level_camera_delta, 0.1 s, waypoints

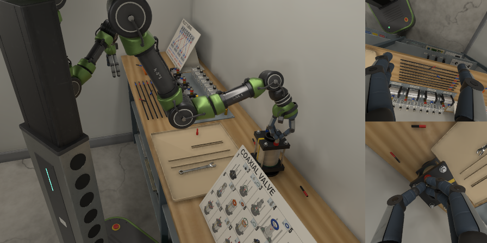R 385 709 981, 0 100 0, -93 0 37, 0, tips 0 -9 146, 12 9 147, -12 5 145. L -362 657 1491, 0 100 0, -44 0 90, 126, tips 0 75 145, 12 -74 147, -12 -74 147. Base. Camera 1780, 0 55 83, 100 -1 0

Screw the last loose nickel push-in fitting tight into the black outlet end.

R500505496500573500500t500500500i500497500m500507504 L501500501500499500500 B500500500
